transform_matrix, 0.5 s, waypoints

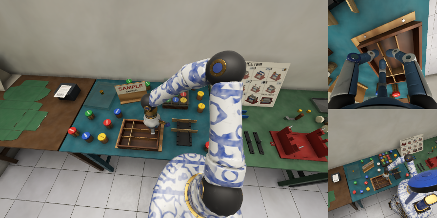R 379 247 85, 3 0 -100, -62 78 -2, 20, tips 0 -18 146, 15 9 147, -16 9 146. Base. Camera 13 157 795, 58 5 -81, 8 -100 0
matrix: -0.782 -0.623 0.026 0.379 -0.623 0.782 -0.002 0.247 -0.019 -0.018 -1.000 0.085; gripper: 0.020; thumb: 0.000 -0.018 0.146; index: 0.015 0.009 0.147; middle: -0.016 0.009 0.146
base: 0.000 0.000 0.000

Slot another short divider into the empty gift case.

matrix: -0.326 -0.945 0.019 0.394 -0.945 0.326 0.005 0.133 -0.011 -0.017 -1.000 0.086; thumb: 0.000 -0.018 0.147; middle: -0.015 0.009 0.146
